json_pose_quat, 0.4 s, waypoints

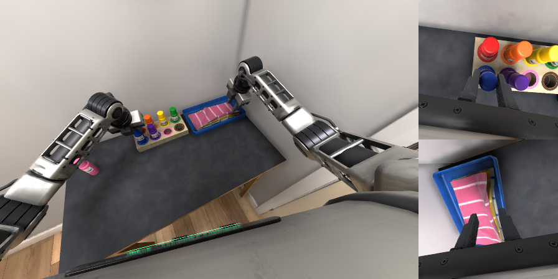R 580 -223 875, 28 7 -96, -93 -24 -29, 36. L 525 206 867, 39 5 -92, 14 -99 0, 28. Base. Head -12 55. Camera 111 -15 1314, 56 -12 -82, -21 -98 0
{"right": {"position": [0.580, -0.223, 0.875], "rotation": [0.114, -0.782, 0.606, -0.092], "gripper": 0.036}, "left": {"position": [0.525, 0.206, 0.867], "rotation": [0.014, -0.977, -0.070, -0.200], "gripper": 0.028}, "base": [0.000, 0.000, 0.000], "head": [-0.208, 0.960]}

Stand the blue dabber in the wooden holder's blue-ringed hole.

{"right": {"position": [0.580, -0.224, 0.875], "rotation": [0.116, -0.782, 0.606, -0.094]}, "left": {"position": [0.526, 0.205, 0.857], "rotation": [0.014, -0.977, -0.069, -0.199], "gripper": 0.024}, "head": [-0.209, 0.960]}
